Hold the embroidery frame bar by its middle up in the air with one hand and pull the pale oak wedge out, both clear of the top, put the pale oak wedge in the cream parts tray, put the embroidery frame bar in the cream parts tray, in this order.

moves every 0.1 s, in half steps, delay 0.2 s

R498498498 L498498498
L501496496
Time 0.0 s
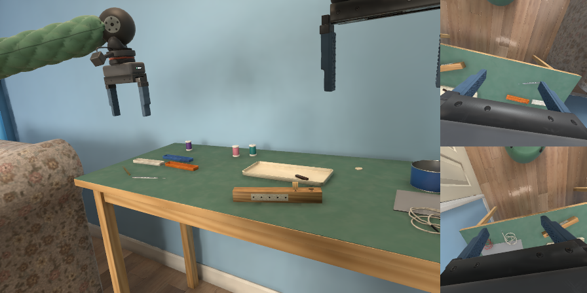C514 R551508343500600500416500555110e596498234 L440521442500600500417500555110e317485421

R500498500500500500460e505490507 L505496497500496500460
R499500506500502502460e508484512 L515502495498490500460
R497504514499504504460e507488518 L530508491496480497467
R496508524499506508460e505490527 L552516485494466497500
R494512533498512512462e506488534 L575526481491452496500
R490516543495516517500e509482540 L594538477489442496500
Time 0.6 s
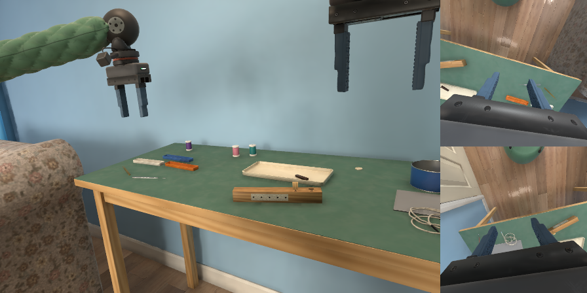C514 R550509345499600499417499556064e597495235 L444523441501600498412502548056e320487421

R489518551494520521500e510476543 L609546473487432494500
R490518553494522523500e504490543 L613550472487430494500
R488518553495524526500 L613554472487428494500
R484516554495524526500 L617556471487426494500
R486516554493524525500 L617554473487426494500
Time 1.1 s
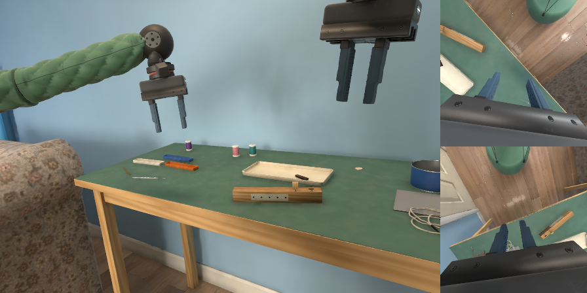C514 R548514357482598495428490569026e600490244 L470534436509599489401508493056e343503422

R485518556493524525500 L617554473487424492500
R485518556493524525500 L615554474487426492500
R485518556493526525500 L613556474487428494500e598560455
R488516553494524523500 L606554479489432494500e592552454
R487512548494522521500 L593550483491440494500e582548452
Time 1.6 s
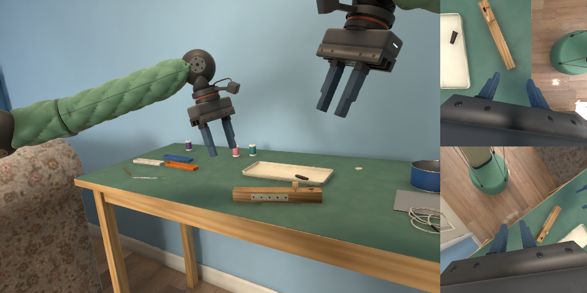C514 R545520373457590496450480584026e595499255 L503550428523596487430507429056e369523412

R489508539496520520500 L572544487493452495500e567538457
R489504528497516518500 L550536491495464495500e549526468
R493502517498512512500 L525524495499480496500
R494500509499508506500 L511514498500490498500
R495498503500504502500 L502504498
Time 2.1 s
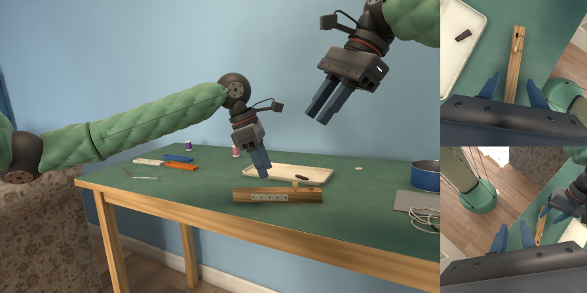C514 R543524385439580501472477593026e590506261 L526563424532594491474500403056e387534402

hold
R498496500500500500500 L498498500500500498500
R498496500
hold
hold
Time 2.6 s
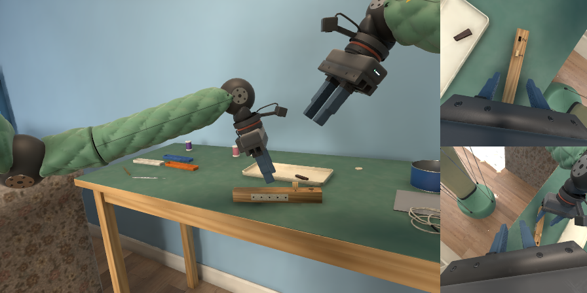C514 R542524386437578503476477594026e589507262 L528566424533594493479500402056e388535400

hold
hold
R494494499 L494494499
R492494499
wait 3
L502510498
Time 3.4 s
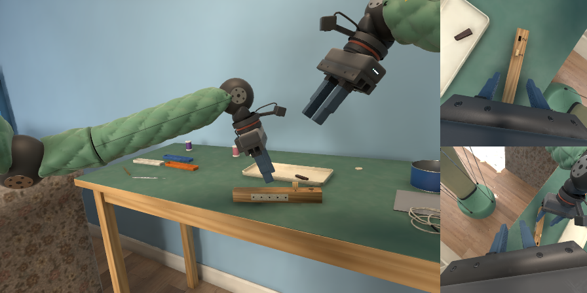C514 R542524386437578503476477594026e589507262 L528565424534594493479500402056e387535400

L507526497
L513544496
L515554495
L513546494
L509530496500500500460
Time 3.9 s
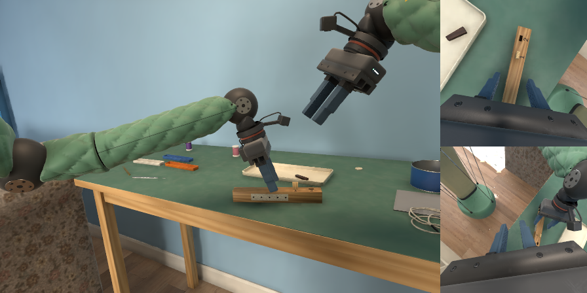C514 R542524386437578503476477594026e589507262 L530573423534594493479500402056e389537398

L502514498500500500460
L498502500500500500460
L498496502500500500469
hold
R497500506499502504500 L498490500
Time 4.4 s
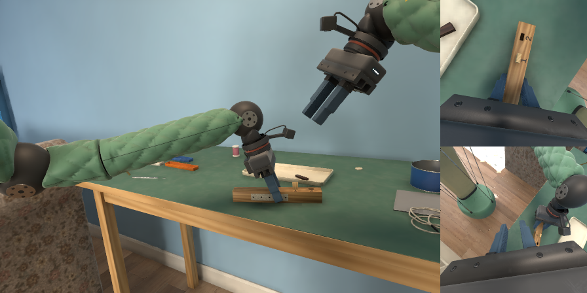C514 R542524386437578503476477594026e589507262 L532579423533594492478500402030e391539395

R495502515499508508500 L496478499e508490510
R491508537495516517500 L492458501499502496500e499486514
R489514559491526527500 L485438503498504491500e489488514
R486520575489534535500 L475426505495508485500e473492513
R485522579489536537500 L466424508492512478500e459496511
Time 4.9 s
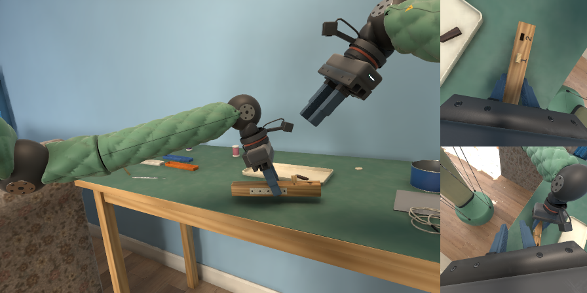C514 R541526393430571506487478597026e587509264 L531573423535593492478500403030e390538397

R481524582489538539500 L459424511493514474500e451496509
R477524581489538539500 L460430509491516474500
R472524574489536537500 L460448507490516476500
R468520561492532531500 L464468508492512478500
R466516540496522522500 L475486505495508483500
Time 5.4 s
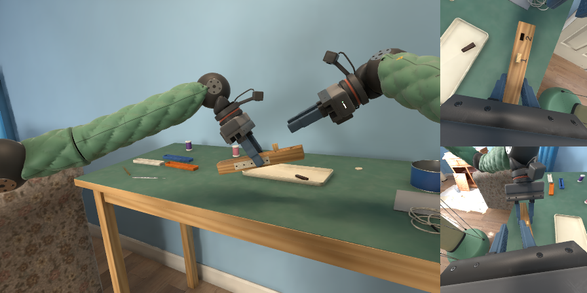C514 R537532414415545526526492596026e576522273 L522554426552583480466499406030e377537400

R470510521498512510500 L486494501498504491500
R478504510499506504500 L494496499499502496500
R487502504
R494500501 L500498498500500500500
hold
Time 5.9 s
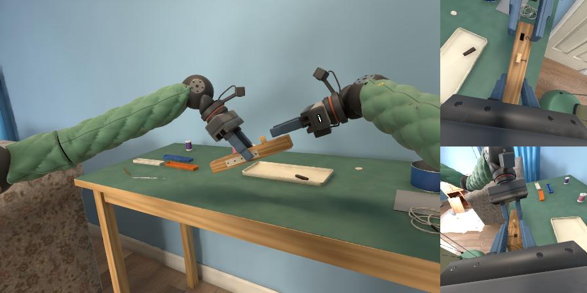C514 R530536423413534537539500592026e568530276 L518552427559576474460500408030e369538398

hold
L498496500
R498496498
hold
L498496498
hold
L500496498
hold
L498496498
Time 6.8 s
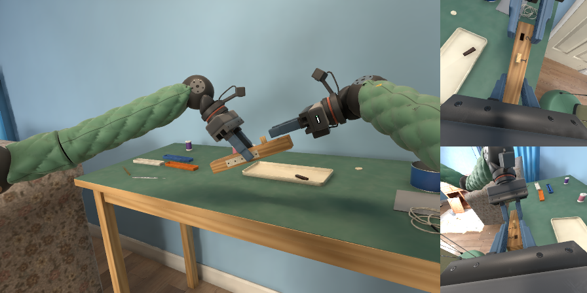C514 R529536423414534537540500592026e567530276 L518552427559577475461500408030e369538398

hold
R496498499
R491502502
R483508505
R474512509
R474512509
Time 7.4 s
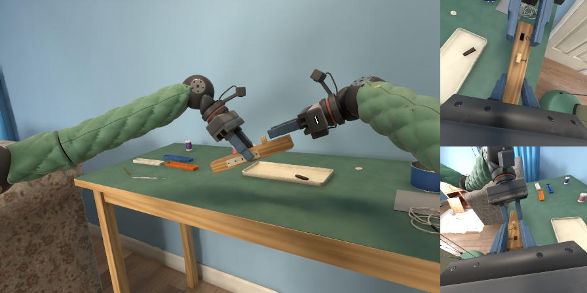C514 R528537423414534537540500592026e567530277 L518552427559577475461500408030e370538398

R479508506
R487504504
R494500501
hold
R498498498500500500474
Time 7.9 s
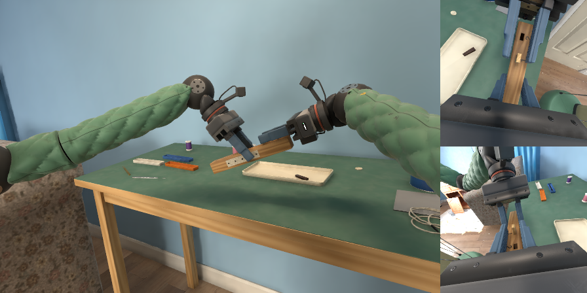C514 R523540426414534537539500592026e564532279 L518552427559577475461500408030e370538398

hold
hold
hold
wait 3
R498492500
R496484501
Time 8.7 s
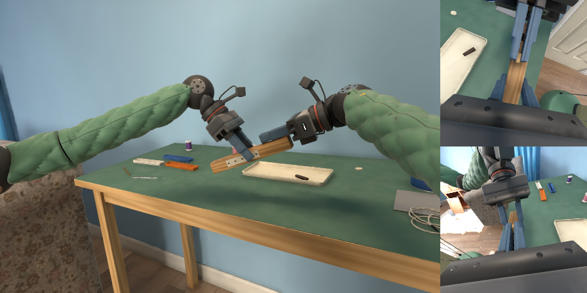C514 R523540426414534537539500592005e564532279 L518552427559577475461500408030e369538398

R489470502
R485458503
R485454503
R487460504
R489470502
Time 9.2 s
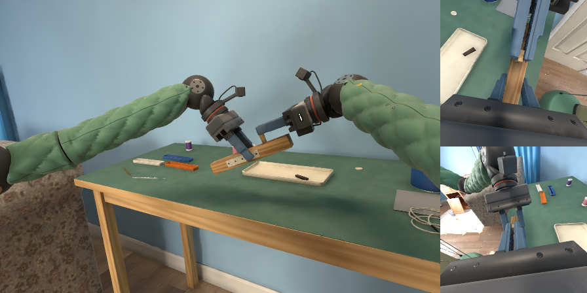C514 R521535426414534537539500592005e565531280 L518552427559576475461500408030e369538398

R494480501
R496490499
hold
hold
hold
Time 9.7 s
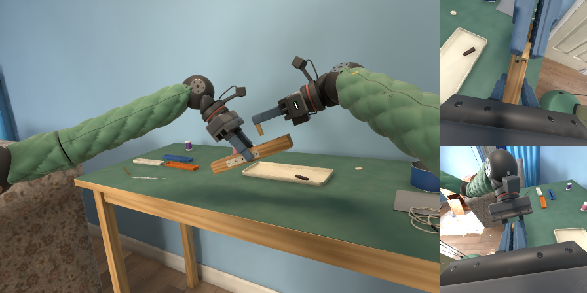C514 R519529427414534537539500592005e566529281 L518552427559577475461500408030e370538398

R502498502498500498500
R504498509497502493500
R509500526493502484500
R519504542487504473500
R528508560479506461500
R532514569474508452500
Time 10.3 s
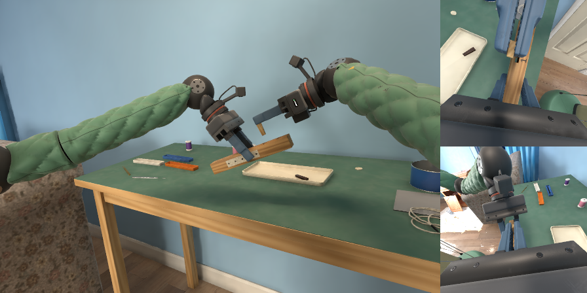C514 R521530432417542536540501591005e567526285 L518552427559577475461500408030e369538398

R534526571473508448500
R536542568473508448500
R538558568473508446500e465434613
R539572566471508446500 L498496498
R536582558471508446500
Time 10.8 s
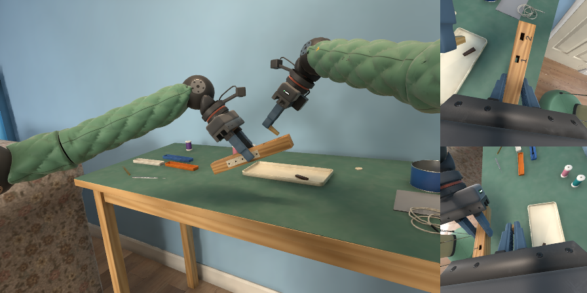C514 R531539451447581526547503588005e571505308 L518552427559577474461500408030e370538398

R532582547475508449500
R522578524481508458500
R513576508486504467500
R509576498490502480500
R501576494496502491500 L501496496
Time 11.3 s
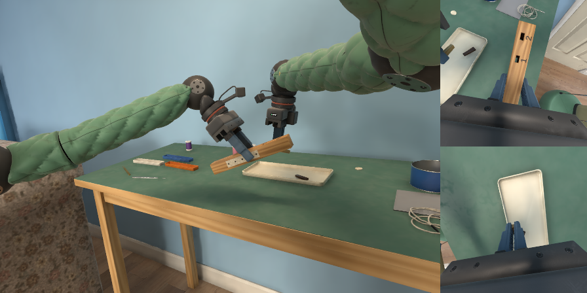C514 R539561464488599507555501584005e557493332 L518552427559576474461500408030e370538398

R499562494
R498548498
R500526498500500500500
R497512495
hold
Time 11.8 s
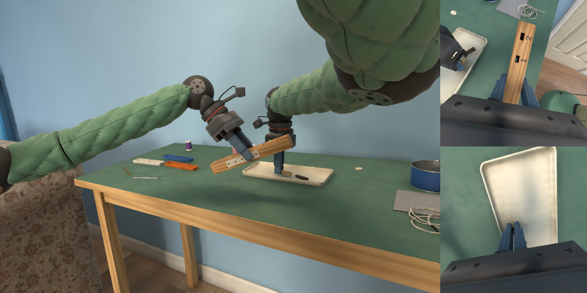C514 R540579464495600503555500583005e549496337 L518552427559577475461500408030e369538398

hold
hold
R500496498500500500510
hold
hold
hold
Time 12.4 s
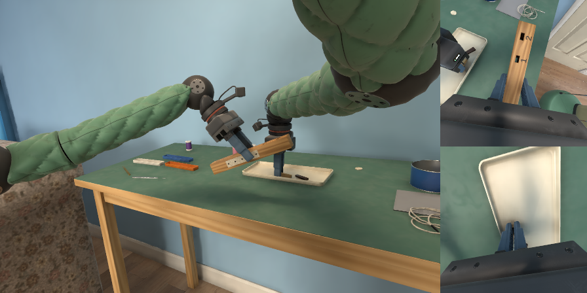C514 R540580464495600503555500583005e548497337 L518552427559577474461500408030e369538398

hold
R499488496
R501476496
R503452494
R508432491
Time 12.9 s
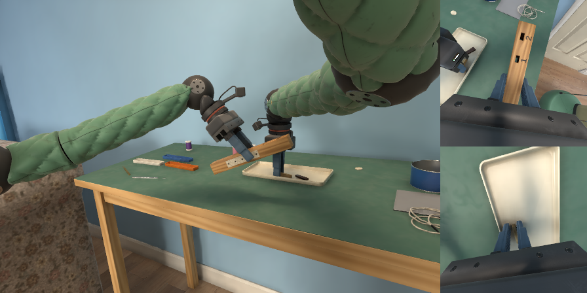C514 R539579464495600503555500583015e548497337 L518552427559576474461500408030e369538398

R519418483
R531414473e528478489
R548418460
R560428450
R571444444 L504496503
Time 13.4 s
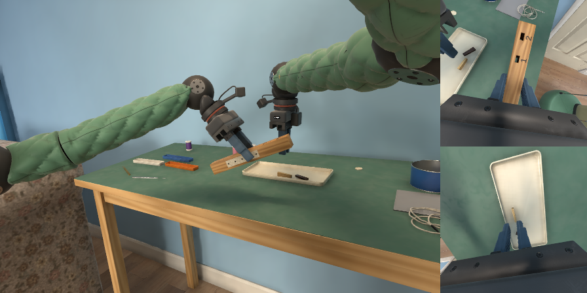C514 R545559460495600504555500583015e558491332 L518552427559576474461500408030e369538398

R574468441 L508496510502502502500
R574486439 L522498526504504509500
R574494439 L536498545508506514500
R574498441 L551498562509510516500
R574498441 L559500576511510518500
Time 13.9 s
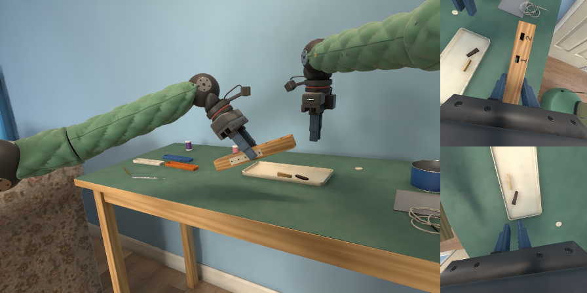C514 R564549445495600504555500583015e575487317 L521552431555579475459500409030e373536400

R570496442e521506461 L560498580511510518500e616430544
R565496445 L562496583513512519500e621422539
R549496456 L560502582513510519500e627420530
R534496468 L558510582513510519500
R520496481 L551526577510508514500
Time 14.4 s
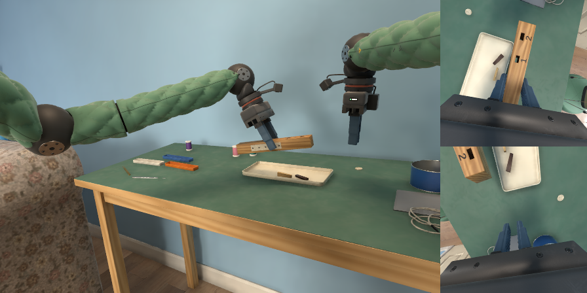C514 R584550430495600503555500583015e585487302 L538554453538590477449500414030e399521411

R508496491 L545538563508506510500
L529550542
L512550521504500503500
L501552508
R496494499 L496552501
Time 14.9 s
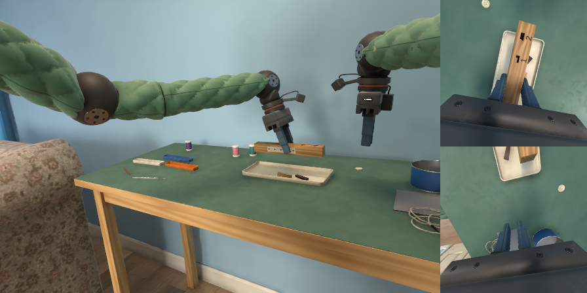C514 R588550427495600503555500583015e588486297 L551564470527594481444499417030e426505412

L496550497
L496536497
L496522499
L496510499
L496500497
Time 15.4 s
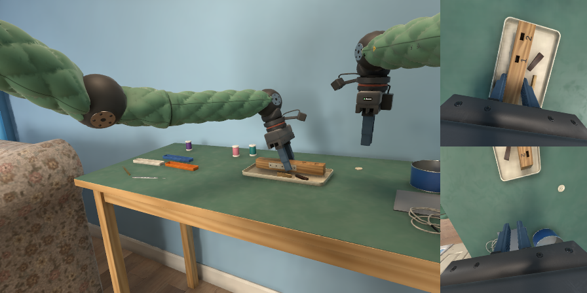C514 R588550427495600503555500583015e588486297 L551578470527595481444499417030e431507408

R498496498
hold
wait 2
R496496499
hold
R494496501
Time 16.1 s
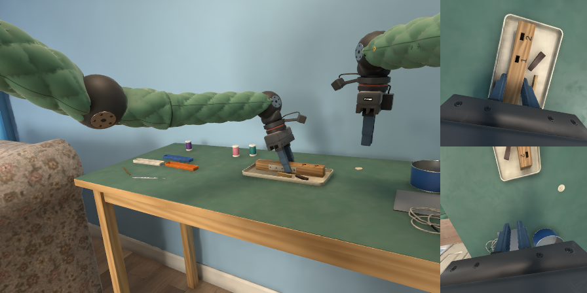C514 R588550427495600503555500583015e588486297 L551579470527595482444500417030e432507408

hold
hold
hold
L494494497
hold
hold
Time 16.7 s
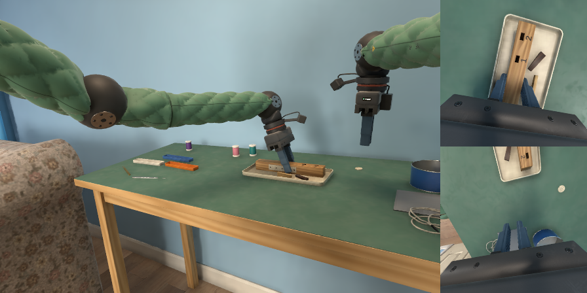C514 R587550427495600503555500583015e587486298 L551579470527595482444500417030e432507408

hold
L496494497500500500510
hold
hold
hold
hold
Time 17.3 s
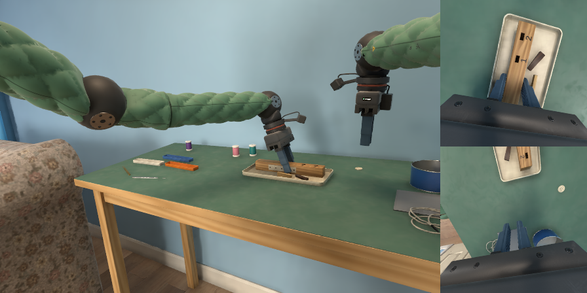C514 R588550427495600503555500583015e587486297 L551578470527595481444500417040e431507408

L496492501
L495486503
L486466508
L477442512
L473428515
L473422515
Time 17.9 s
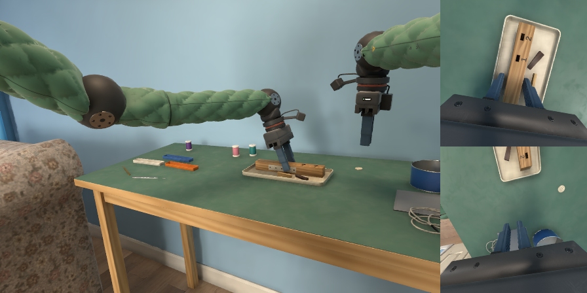C514 R588550427495600503555500583015e587486298 L550575471527595481444500417040e430507409

L472422517
L475426514
L480442510e505470515
L487464506e515474509
R498496500 L491482504
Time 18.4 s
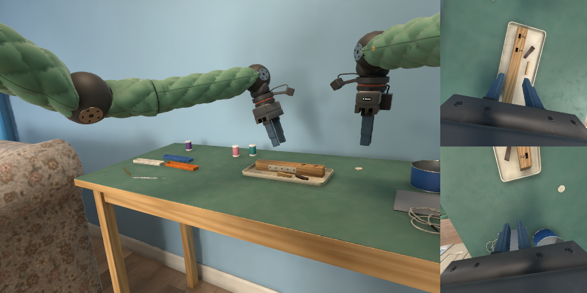C514 R587550427495600503555500583015e588486297 L543556475527595482444500417040e421504415

hold
hold
hold
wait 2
L494496497
hold
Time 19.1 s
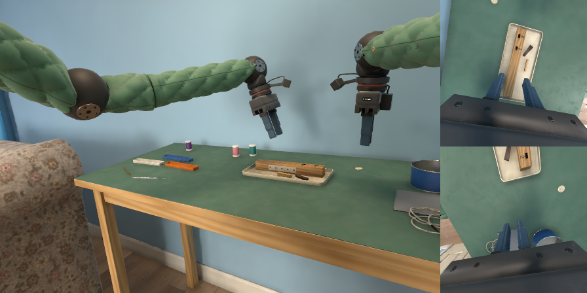C514 R588550427495600503555500583015e588486297 L542551477527595481444500417040e419503417

hold
L498496500
hold
hold
hold
hold
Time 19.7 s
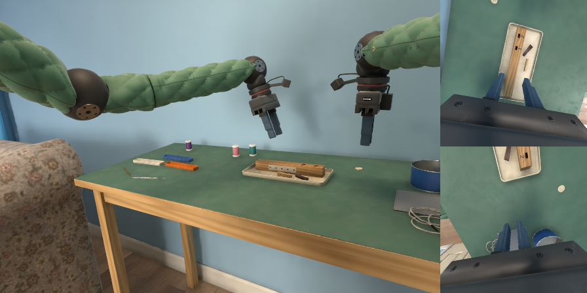C514 R588550427495600503555500583015e588486297 L541551477527595481444500417040e419503417

hold
hold
hold
hold
hold
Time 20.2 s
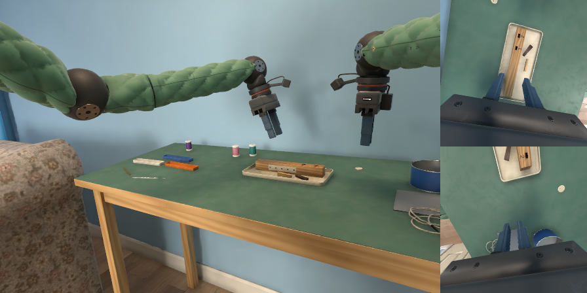C514 R588550427495600503555500583015e588486297 L541551477527595481444500417040e419503417

hold
hold
hold
hold
hold
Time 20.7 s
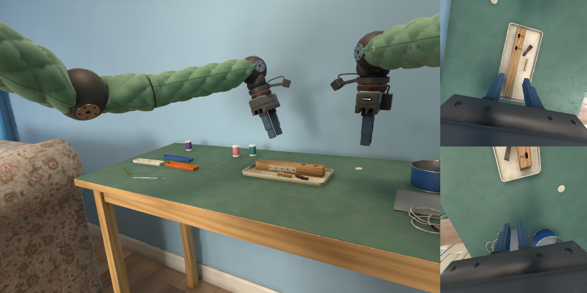C514 R588550427495600503555500583015e588486297 L541551477527595481444500417040e419503417

done
